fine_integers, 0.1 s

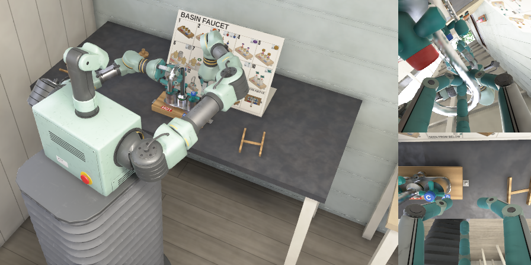R 590 -41 1004, 0 -1 -100, -33 -95 0, 50, tips 0 -32 146, 29 17 146, -29 17 146. L 574 89 1032, 19 -98 5, 98 19 0, 10, tips 0 18 146, 4 -9 141, -6 -9 142. Base. Camera -598 -828 2205, 58 40 -71, 60 -80 3
58969,-4121,100380,30937,-5179,49,4979,0,-3247,14636,2862,1665,14642,-2866,1656,14643,57442,8921,103172,10378,12518,-10878,1034,0,1820,14594,442,-939,14122,-567,-935,14164,0,0,0

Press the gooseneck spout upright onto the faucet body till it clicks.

58985,-4118,100406,30940,-5178,49,5020,0,-3266,14639,2896,1682,14650,-2892,1684,14651,57392,8910,102223,10372,12528,-10891,3164,0,-1796,12144,-2399,1319,11132,2314,1323,11158,24,-2,2
